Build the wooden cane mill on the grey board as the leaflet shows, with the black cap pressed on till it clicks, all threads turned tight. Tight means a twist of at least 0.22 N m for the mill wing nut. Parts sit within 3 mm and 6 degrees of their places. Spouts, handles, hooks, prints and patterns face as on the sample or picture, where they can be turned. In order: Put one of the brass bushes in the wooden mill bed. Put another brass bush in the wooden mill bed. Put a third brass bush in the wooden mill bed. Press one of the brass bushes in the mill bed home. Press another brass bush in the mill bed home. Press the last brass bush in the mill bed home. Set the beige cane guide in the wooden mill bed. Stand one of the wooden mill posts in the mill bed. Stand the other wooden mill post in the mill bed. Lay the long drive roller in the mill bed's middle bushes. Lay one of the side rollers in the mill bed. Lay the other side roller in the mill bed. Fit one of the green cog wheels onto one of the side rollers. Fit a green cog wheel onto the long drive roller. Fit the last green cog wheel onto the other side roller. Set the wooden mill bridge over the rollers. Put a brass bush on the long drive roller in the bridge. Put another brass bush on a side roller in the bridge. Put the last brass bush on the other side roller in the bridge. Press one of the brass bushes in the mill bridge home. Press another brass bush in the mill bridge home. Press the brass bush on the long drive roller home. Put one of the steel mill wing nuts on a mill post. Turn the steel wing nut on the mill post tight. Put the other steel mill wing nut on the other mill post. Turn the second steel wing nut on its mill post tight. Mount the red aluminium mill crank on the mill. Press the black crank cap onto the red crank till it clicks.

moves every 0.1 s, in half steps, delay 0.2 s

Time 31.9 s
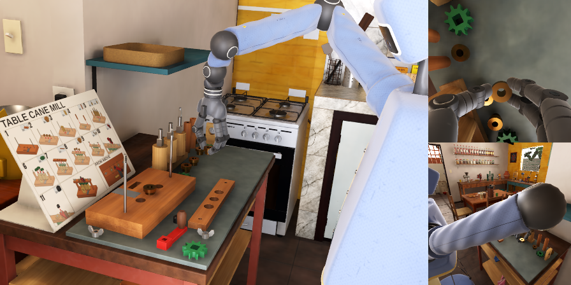C519 R501626601498600505576505435022t500478676i515521678m485524678e597510642

R486486386e444480465
R481488387500498500500e435482460
R480488388500496500500e434484457
R481488390500496500500e434484454
R482488388e433484449
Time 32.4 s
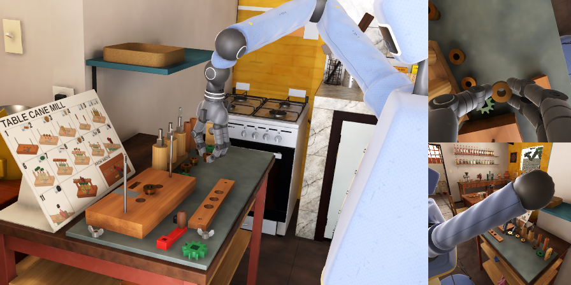C519 R499622572496600506574507433022t500478676i515521678m485524678e585504633

R480488388499498502500e435486447
R474486389e434488442
R466484396498496499500e432490438
R456484405497494497500e433494436
R441486411498494496500e430498433
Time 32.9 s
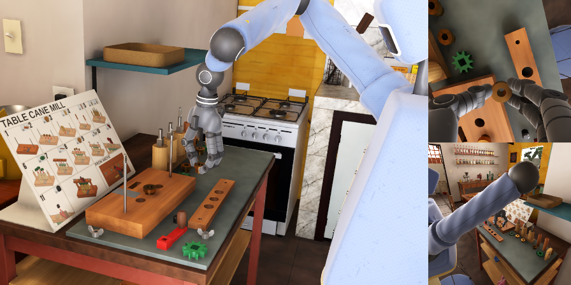C519 R493619542496600507575508435022t500478676i515521678m485523678e566498616

R430488415497494495500e428504429
R422494422497492495500e428510429
R414498431497492495500e430516428
R411506438495492493500e430524428
R412516447495492493500e434528432
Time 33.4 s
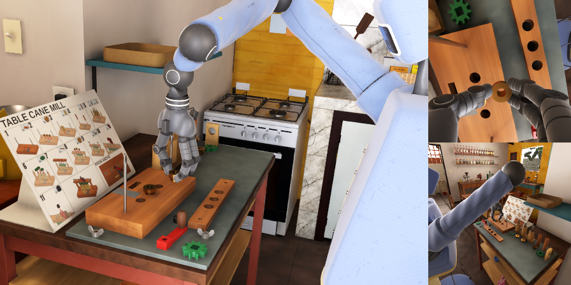C519 R475617519501600505580502440022t500478676i515521678m485523678e546497595

R424524457495494496500
R447530470497496497500
R471522485
R489508494
hold
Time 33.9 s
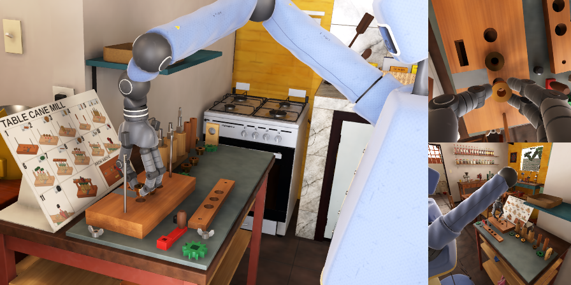C519 R455623507507600501583494444022t500478676i515521678m485523678e530504578

R503498500
hold
hold
R506506502502498501500
R509512505503498503500
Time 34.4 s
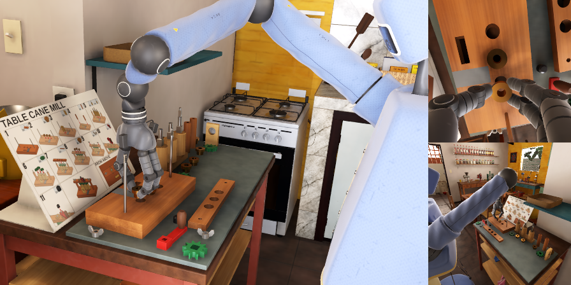C519 R455624507506600501583495444022t500478676i515521678m485523678e529505577

R506510505
R502506501
R501504498
R501504498
R501506498
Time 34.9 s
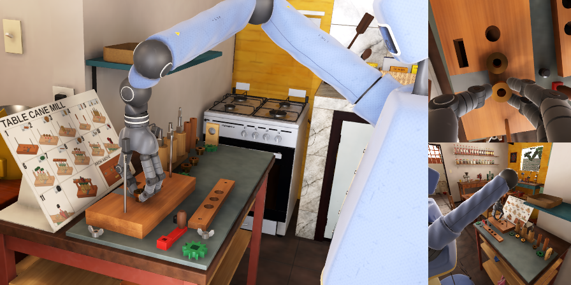C519 R456627508505600502583497445022t500478676i515521678m485523678e529506578

R503506497
R503508497
R500508497
hold
R501506498
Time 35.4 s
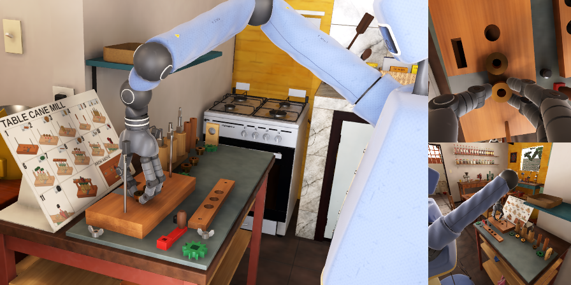C519 R456628508505600502583497445022t500478676i515521678m485524678e528507579

hold
hold
R500498497
hold
hold
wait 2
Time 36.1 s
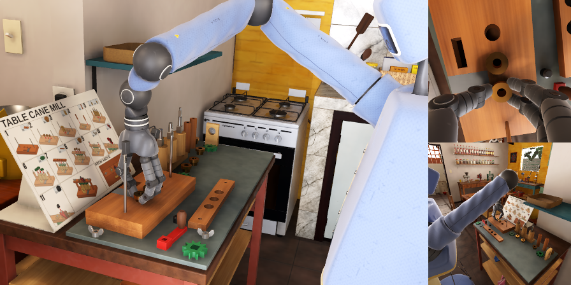C519 R456628508505600502583497445024t500477676i515522678m485525678e528507578

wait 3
Rt500516494i500486495m500486495
Rt500505499i500496499m500496499
Rt500499500i500501500m500501500
Rt500498500i500502500m500502500
Rt500497500i500503500m500503500
Rt500496500i500505500m500504500
Rt500489500i500510500m500509500
Rt500487501
Rt500488501i500505500m500505500
R501498498t500492501m500500499
R501496498m500499500
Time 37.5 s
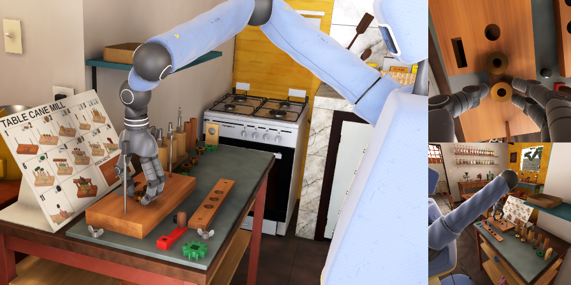C519 R456628508505600502583497445043t500468676i515532678m485533678e528507578

R501482498
R506468499502504501500t500501500
R525460510502516504500t500504500
R549458522503528505500t500505500
R574468539504542508500
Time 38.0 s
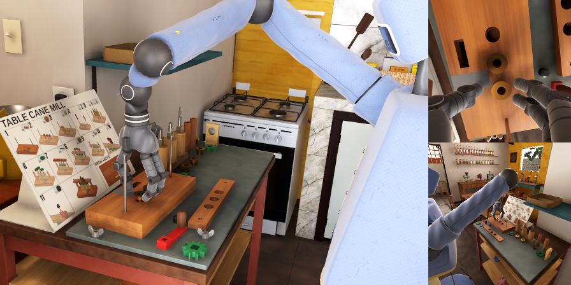C519 R456625509505600503583497444051t500460677i515533678m485534678e529505579

R591482553507554511500e563480574
R593494563505558509500e576462562
R588498569502558510500e577472567
R574502580499552507500e571498581
R554504592497546503500e567516585
